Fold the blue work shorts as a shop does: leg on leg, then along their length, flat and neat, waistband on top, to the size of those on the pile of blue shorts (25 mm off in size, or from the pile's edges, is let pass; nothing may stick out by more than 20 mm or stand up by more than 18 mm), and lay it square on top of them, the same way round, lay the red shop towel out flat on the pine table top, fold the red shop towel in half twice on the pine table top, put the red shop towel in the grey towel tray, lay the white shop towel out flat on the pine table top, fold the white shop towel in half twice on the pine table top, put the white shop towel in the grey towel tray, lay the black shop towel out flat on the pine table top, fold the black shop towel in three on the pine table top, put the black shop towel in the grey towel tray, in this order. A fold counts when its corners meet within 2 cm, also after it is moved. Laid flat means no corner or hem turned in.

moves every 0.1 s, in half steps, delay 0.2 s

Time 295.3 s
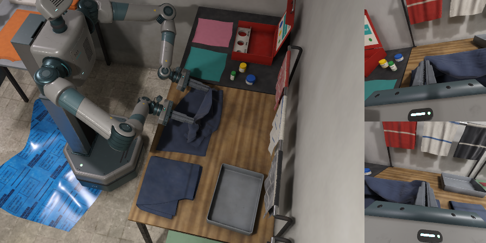C557 R514869487594527480479500402003e436809429 L536882550593531480479500402005e474821639

R456528510497500490500e490554507 L472518507
R456530510497500490500e479570499 L472520507
R457532508497500490500e468582494 L474522506
R459530507498500492500e463582494 L474520506
R459532507498500492500e468572498 L476520505
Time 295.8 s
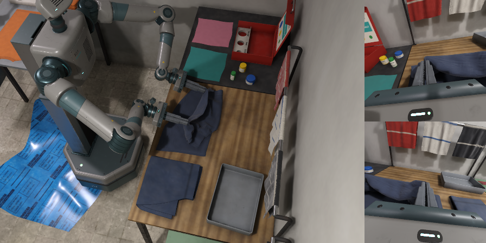C557 R505876489596521479479500402003e433820430 L531887551593531480479500402005e473825639

R460532509498500492500e469568500 L474520506
R460536509e467566501 L476522505
R461536510500500496500e468562502 L477520507
R462536510500500496500e465562502 L478520506
R463538511e463562502 L478520506
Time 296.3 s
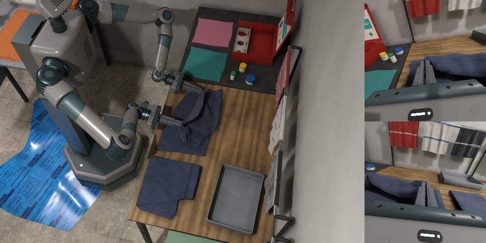C557 R498883490596517479479500402003e426835429 L526891552593531480479500402005e471828639

R462540510500500496500e464558504 L478522506
R463538511500498496500e461558506 L478520506501500497500
R462538510e458556505 L478520506499500494500
R462538510498500496500e461552508 L478522506498500492500
R462538510498500496500e470546511 L477522507497500490500
